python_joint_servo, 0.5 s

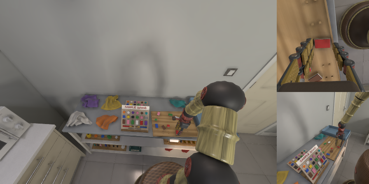R joints 37 7 47 101 0 26 77, 394 -269 865, 0 0 -100, -92 39 0, 45. Torso joints 246. Base. Camera 56 170 1743, 70 -16 -69, -22 -98 0
arm.servo_j([0.639, 0.124, 0.814, 1.755, -0.001, 0.448, 1.338])
arm.gripper.move(0.045)
torso.move(0.246)
base.move(0.000, 0.000, 0.000)

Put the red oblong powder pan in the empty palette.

arm.servo_j([0.637, 0.167, 0.836, 1.731, 0.000, 0.409, 1.357])
arm.gripper.move(0.050)
